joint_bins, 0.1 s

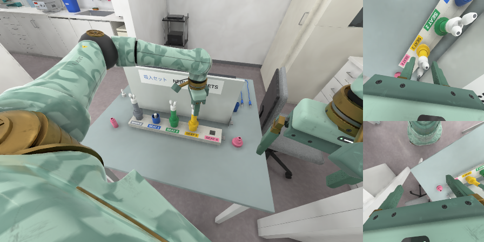R joints 125 23 -97 117 146 -99 114, 344 -48 330, 0 0 -100, -12 99 0, 110. L joints 100 50 -104 96 119 -93 31, 500 280 164, 0 0 -100, 68 74 0, 42. Torso joints 363. Base. Head 39 48. Camera 119 50 577, 52 42 -74, 63 -78 0

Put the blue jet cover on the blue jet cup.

128 128 128 128 128 128 128 255 142 128 123 129 140 122 130 97 127 128 128 128 128 128
